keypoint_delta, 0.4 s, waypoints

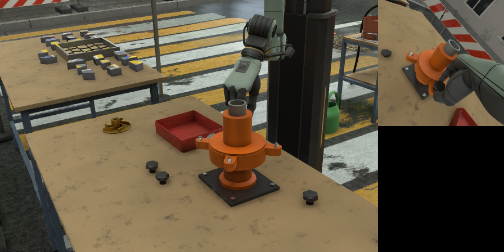R 138 494 1152, 0 100 0, -62 0 -78, 19, tips 19 30 148, 20 83 150, 8 53 77, -13 50 69. Base. Camera 1440, -2 41 91, 100 5 0

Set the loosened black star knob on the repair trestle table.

R500501500478500493520500506t501518496i502483496m500501498r500502498 B500500500
